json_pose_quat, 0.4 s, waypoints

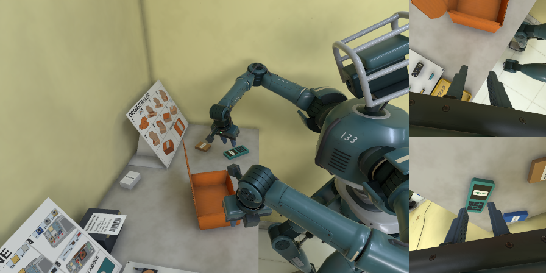R 400 -301 98, -28 -33 -90, 77 -64 -1, 35. L 464 198 180, 3 -34 -94, -100 -6 0, 35. Base. Camera 599 656 742, -8 -84 -53, -99 10 -2
{"right": {"position": [0.400, -0.301, 0.098], "rotation": [0.093, 0.881, 0.416, -0.204], "gripper": 0.035}, "left": {"position": [0.464, 0.198, 0.180], "rotation": [0.117, 0.718, -0.674, 0.128], "gripper": 0.035}, "base": [0.000, 0.000, 0.000]}

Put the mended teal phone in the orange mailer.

{"right": {"position": [0.378, -0.337, 0.095], "rotation": [0.051, 0.952, 0.195, -0.230]}, "left": {"position": [0.463, 0.198, 0.180]}}
